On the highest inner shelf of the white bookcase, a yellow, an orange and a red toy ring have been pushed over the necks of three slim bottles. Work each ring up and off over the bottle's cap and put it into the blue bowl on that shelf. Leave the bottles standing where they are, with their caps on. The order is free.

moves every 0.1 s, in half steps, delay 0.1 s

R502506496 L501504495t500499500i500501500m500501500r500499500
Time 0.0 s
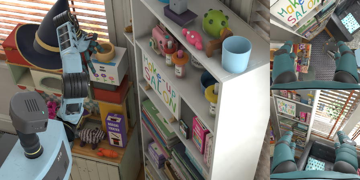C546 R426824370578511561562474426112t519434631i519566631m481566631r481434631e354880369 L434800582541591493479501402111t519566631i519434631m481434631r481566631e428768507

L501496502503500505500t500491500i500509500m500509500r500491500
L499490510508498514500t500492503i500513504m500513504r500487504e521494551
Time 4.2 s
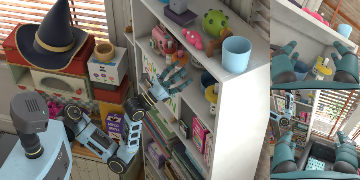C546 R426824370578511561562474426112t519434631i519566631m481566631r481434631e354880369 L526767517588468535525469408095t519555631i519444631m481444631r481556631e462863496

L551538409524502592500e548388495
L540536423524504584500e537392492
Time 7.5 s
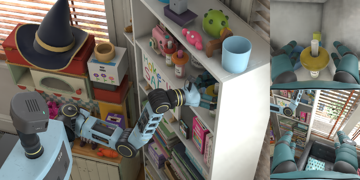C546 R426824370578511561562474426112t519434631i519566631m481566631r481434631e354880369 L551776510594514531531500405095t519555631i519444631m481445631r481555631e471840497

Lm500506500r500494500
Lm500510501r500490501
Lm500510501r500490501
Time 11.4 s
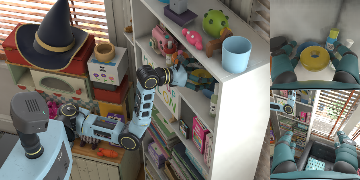C546 R426824370578511561562474426112t519434631i519566631m481566631r481434631e354880369 L542778532590531530531500405095t519555631i519444631m481454631r481546632e474836503

L571570553489498537500
L574560547489500537500
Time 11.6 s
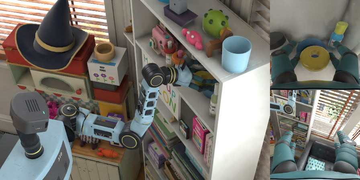C546 R426824370578511561562474426112t519434631i519566631m481566631r481434631e354880369 L547784536587540529532500405095t519555631i519444631m481454631r481546632e475835505

L570552535490500534500
L561546524490500529500
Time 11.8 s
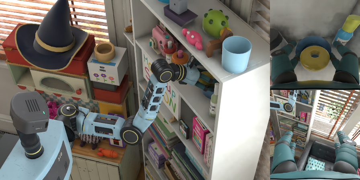C546 R426824370578511561562474426112t519434631i519566631m481566631r481434631e354880369 L554790541581551528532501405095t519555631i519444631m481454631r481546632e476831508

L551540516491500524500
L541534511492502518500
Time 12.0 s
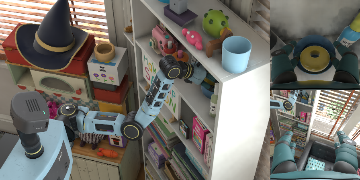C546 R426824370578511561562474426112t519434631i519566631m481566631r481434631e354880369 L557792542578556527532500405095t519555631i519444631m481454631r481546632e476828511

L534526506495502515500
L523518503
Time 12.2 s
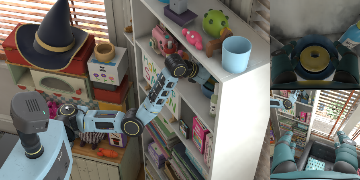C546 R426824370578511561562474426112t519434631i519566631m481566631r481434631e354880369 L560795543576560525531500405095t519555631i519444631m481454631r481546632e477825512

L513510499499500505500
hold
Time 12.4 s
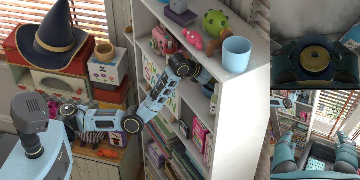C546 R426824370578511561562474426112t519434631i519566631m481566631r481434631e354880369 L561796543575562525531500405095t519555631i519444631m481454631r481546632e477824513

hold
hold
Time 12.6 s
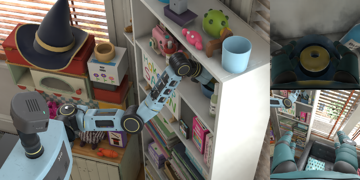C546 R426824370578511561562474426112t519434631i519566631m481566631r481434631e354880369 L561796543575562525531500405095t519555631i519444631m481454631r481546632e477824513

hold
Lm500492500r500507500
Lm500490499r500508499
Lm500488498r500509499
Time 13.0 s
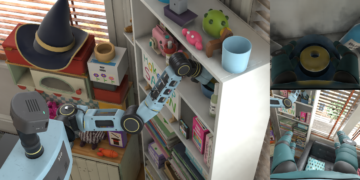C546 R426824370578511561562474426112t519434631i519566631m481566631r481434631e354880369 L561796543575562525531500405095t519555631i519444631m481452632r481548632e477824513

Lm500495499r500504499
Lm500498500r500502500
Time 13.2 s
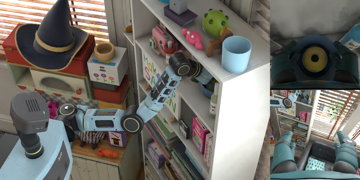C546 R426824370578511561562474426112t519434631i519566631m481566631r481434631e354880369 L561795543575562525531500405095t519555631i519444631m481447631r481551631e477824513

Lm500499500r500501500
Lm500500501
Lm500502500r500500501
Lm500503500r500499500
hold
Lm500501500
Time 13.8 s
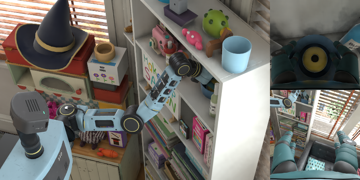C546 R426824370578511561562474426112t519434631i519566631m481566631r481434631e354880369 L561796543575562525531500405095t519555631i519444631m481449631r481551632e477824513

Lm500499500
Lr500501500
hold
L502500496
L496494493501498497500
L489486490501494495500
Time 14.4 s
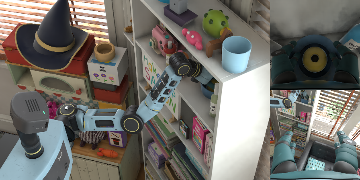C546 R426824370578511561562474426112t519434631i519566631m481566631r481434631e354880369 L561795543575562525532500405095t519555631i519444631m481449631r481551632e477824513

L478478487504492491500
L472470484505490488500
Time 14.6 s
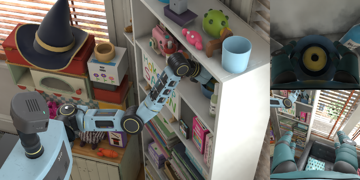C546 R426824370578511561562474426112t519434631i519566631m481566631r481434631e354880369 L559793543576559527534500406095t519555631i519444631m481449631r481551632e476825512

L459464482507486484500
L448460479509482481500
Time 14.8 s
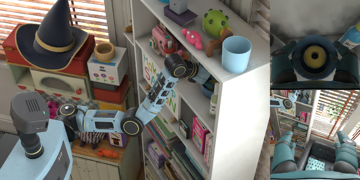C546 R426824370578511561562474426112t519434631i519566631m481566631r481434631e354880369 L556791542577556530536500407095t519555631i519444631m481449631r481551632e476826510

L429460479512476477500
L414462476514472473500
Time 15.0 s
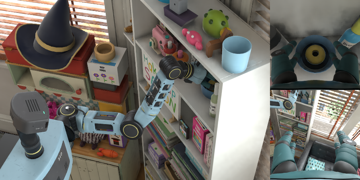C546 R426824370578511561562474426112t519434631i519566631m481566631r481434631e354880369 L551787541579551535541500409095t519555631i519444631m481449631r481551632e476829508

L404470480514468473500
L400478485517464474500e498548501
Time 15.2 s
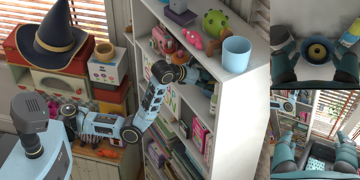C546 R426824370578511561562474426112t519434631i519566631m481566631r481434631e354880369 L544784539579543544548500412095t519555631i519444631m481449631r481551632e475834505

L405484493518462475500
L411490504519460477500e498540508
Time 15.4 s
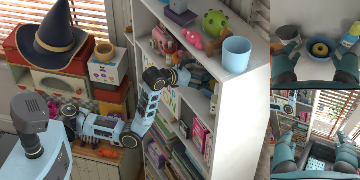C546 R426824370578511562562474426112t519434631i519566631m481566631r481434631e354880369 L535782539577535553557500418095t519555631i519444631m481449631r481551632e474839505

L421492516518460480500e496538505
L428494528519458482500e498532513
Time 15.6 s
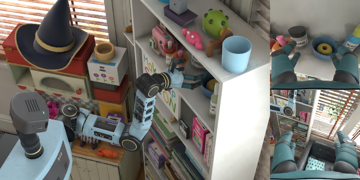C546 R426824370578511562562474426112t519434631i519566631m481566631r481434631e354880369 L529781540573527562565500424095t519555631i519444631m481449631r481551632e474843504

L435494539519458482500
L443494545520458483500
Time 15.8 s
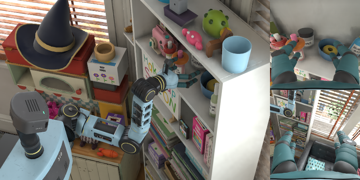C546 R426824370578511562562474426112t519434631i519566631m481566631r481434631e354880369 L523780543567520571573500431095t519555631i519444631m481449631r481551632e473846505

L454494544518464487500
L466496536514470492500
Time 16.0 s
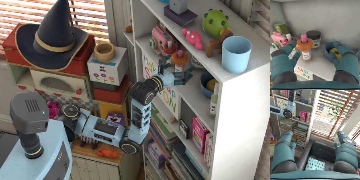C546 R426824370578511561562474426112t519434631i519566631m481566631r481434631e354880369 L518779548560514579579500439095t519555631i519444631m481449631r481551632e473849508

L481498523509480495500
L492500510
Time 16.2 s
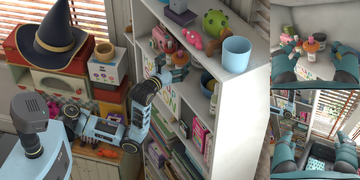C546 R426824370578511561562474426112t519434631i519566631m481566631r481434631e354880369 L516779551555510583583500444095t519555631i519444631m481449631r481551632e473850510

hold
hold
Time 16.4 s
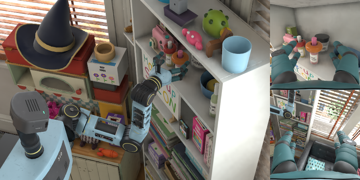C546 R426824370578511561562474426112t519434631i519566631m481566631r481434631e354880369 L515779551554509584584500446095t519555631i519444631m481449631r481551632e474850510

hold
hold
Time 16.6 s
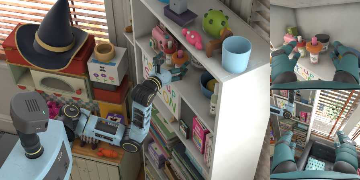C546 R426824370578511561562474426112t519434631i519566631m481566631r481434631e354880369 L515779551554509584584500446095t519555631i519444631m481449631r481551632e474850510

L512504512t500495500i500505500m500502500r500498500
L519506528
L530508547t500495500i500505500
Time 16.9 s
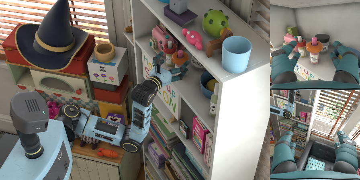C546 R426824370578511561562474426112t519434631i519566631m481566631r481434631e354880369 L516779552554509584584500446090t519553631i519446631m481450631r481551632e474850511

L537508559i500504500m500504500r500496500
L538508557t500491501i500514501m500515500r500486500
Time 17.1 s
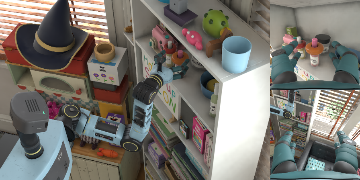C546 R426824370578511561562474426112t519434631i519566631m481566631r481434631e354880369 L519779558553509584584500446084t519550631i519450631m481451631r481549632e474851513

L534508545t500496500i500506500m500505500r500496500
L522506526t500501500i500498500m500496500r500504500
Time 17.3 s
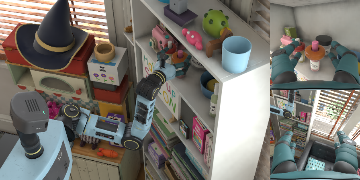C546 R426824370578511561562474426112t519434631i519566631m481566631r481434631e354880369 L521780561553509584584500446074t519546632i519455632m481458632r481543632e474851515

L513504511r500507499
hold
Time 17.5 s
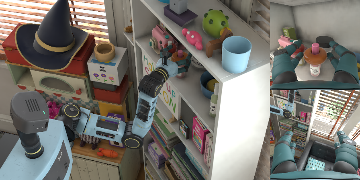C546 R426824370578511561562474426112t519434631i519566631m481566631r481434631e354880369 L522780564553509584584500446076t519547631i519454631m481455632r481546632e475851516

hold
hold
